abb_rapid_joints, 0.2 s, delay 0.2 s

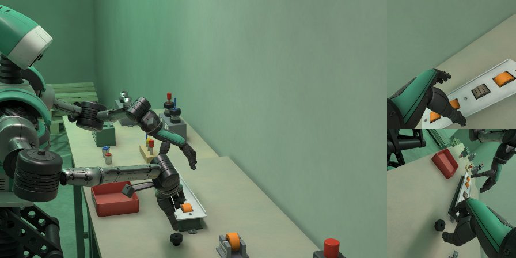R joints 69 85 -77 111 116 -52 -82, 430 -285 74, 29 0 -96, 2 100 1, 29, tips 15 17 125, 15 77 126, 6 43 74, -10 40 66, -21 39 60. L joints 64 22 -64 107 30 -93 70, 505 -14 120, 2 -8 -100, -100 -3 -2, 96, tips 15 12 123, 21 -106 124, 4 -106 125, -13 -107 122, -28 -104 102. Torso joints 286. Base. Camera 89 -1733 796, 25 92 -30, 96 -26 1
T_ROB_R: MoveAbsJ [69.0,84.8,-76.7,111.4,116.4,-51.7,-81.9], vmax, fine, tool0;
T_ROB_R: g_MoveTo 28.9;
T_ROB_R: Set_thumb [14.8,16.6,124.6];
T_ROB_R: Set_index [15.4,77.4,125.8];
T_ROB_R: Set_middle [6.4,43.4,73.9];
T_ROB_R: Set_ring [-10.0,40.3,66.2];
T_ROB_R: Set_little [-21.2,39.4,59.6];
T_ROB_L: MoveAbsJ [64.2,22.5,-64.2,106.8,29.9,-92.7,69.6], vmax, fine, tool0;
T_ROB_L: g_MoveTo 96.0;
T_ROB_L: Set_thumb [15.0,12.0,123.1];
T_ROB_L: Set_index [21.1,-105.7,124.2];
T_ROB_L: Set_middle [4.0,-106.2,125.3];
T_ROB_L: Set_ring [-12.6,-106.9,121.5];
T_ROB_L: Set_little [-28.1,-104.4,102.2];
Set_torso [285.6];
Set_base [0.0,0.0,0.0];

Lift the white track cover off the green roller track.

T_ROB_R: MoveAbsJ [69.0,84.8,-76.7,111.3,116.5,-51.7,-82.0], vmax, fine, tool0;
T_ROB_R: Set_thumb [14.8,16.5,124.6];
T_ROB_R: Set_index [15.4,77.5,125.7];
T_ROB_R: Set_middle [6.5,43.6,73.6];
T_ROB_R: Set_ring [-10.1,40.4,66.3];
T_ROB_R: Set_little [-21.5,39.4,58.9];
T_ROB_L: MoveAbsJ [64.5,19.8,-66.0,103.7,29.5,-91.7,67.6], vmax, fine, tool0;
Set_base [0.0,-0.1,0.0];
